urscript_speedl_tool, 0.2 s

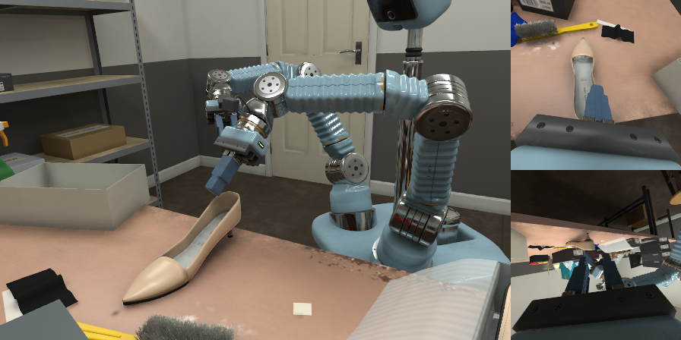R -79 227 964, 17 48 -86, 98 1 19, 27. L -90 258 675, -54 68 -50, -68 0 74, 0. Camera 370, -2 32 95, 100 5 0

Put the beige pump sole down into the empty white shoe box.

speedl(in_tool([-0.013, -0.224, 0.059, 0.32, -0.09, 0.18]), a=5) # right
rq_move(180) # right
speedl(in_tool([0.009, -0.030, 0.014, 0.40, -0.01, -0.34]), a=5) # left
rq_move(254) # left
